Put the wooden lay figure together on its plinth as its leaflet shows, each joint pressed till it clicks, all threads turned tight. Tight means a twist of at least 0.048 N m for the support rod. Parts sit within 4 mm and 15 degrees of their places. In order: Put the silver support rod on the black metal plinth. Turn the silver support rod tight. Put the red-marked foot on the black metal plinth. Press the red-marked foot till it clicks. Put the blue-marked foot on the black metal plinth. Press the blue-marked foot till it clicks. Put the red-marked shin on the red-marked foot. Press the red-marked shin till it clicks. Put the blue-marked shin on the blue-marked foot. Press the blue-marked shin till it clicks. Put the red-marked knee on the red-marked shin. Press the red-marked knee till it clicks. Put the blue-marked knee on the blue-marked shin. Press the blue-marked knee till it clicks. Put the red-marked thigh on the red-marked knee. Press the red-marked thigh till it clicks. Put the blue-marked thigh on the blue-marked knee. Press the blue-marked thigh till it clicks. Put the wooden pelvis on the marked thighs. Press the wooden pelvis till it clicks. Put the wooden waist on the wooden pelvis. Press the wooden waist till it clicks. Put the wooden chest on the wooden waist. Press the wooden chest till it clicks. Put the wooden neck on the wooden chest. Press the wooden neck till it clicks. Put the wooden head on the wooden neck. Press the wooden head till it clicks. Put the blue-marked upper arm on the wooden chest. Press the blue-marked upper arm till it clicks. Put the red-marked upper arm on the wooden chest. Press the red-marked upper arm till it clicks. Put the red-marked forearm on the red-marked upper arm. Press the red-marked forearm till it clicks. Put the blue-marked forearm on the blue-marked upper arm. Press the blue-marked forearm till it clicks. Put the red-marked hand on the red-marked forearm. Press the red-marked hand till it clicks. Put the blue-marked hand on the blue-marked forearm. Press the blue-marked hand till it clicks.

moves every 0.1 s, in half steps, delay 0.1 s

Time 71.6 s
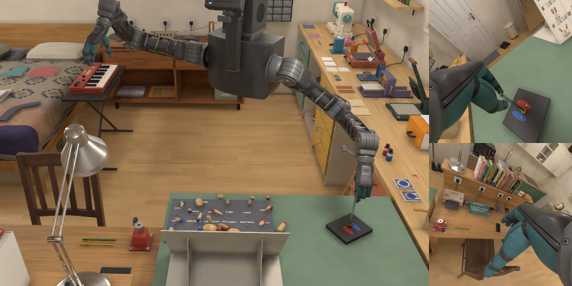C531 R377643658500600500448500414096t515488623i521606624m504606625r487607622e396649750 L638751560498600498516502599007t515469625i515437625m506457574r490459566e642710674

hold
Lt500494500i501505500
Lt500494499i500505500
Lt500494499i500505500
Li500501500
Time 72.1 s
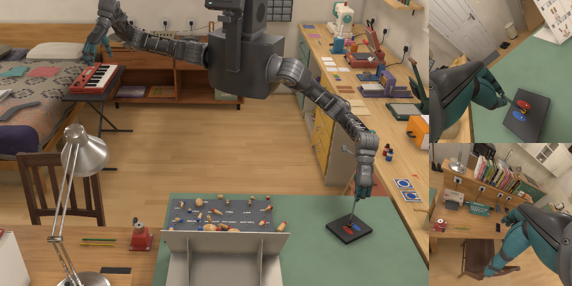C531 R377643658500600500448500414096t515488623i521606624m504606625r487607622e396649750 L638751560498600498516502599000t515462625i516443626m506457574r490459566e642710673

Li501504498
Lt500495498i501506497m500500497r500500497
L500502500500516500500t500493498i501508498
L499502502501554498500m500500497r500500497
L499500502499588497500i501508498m500500497r500500497
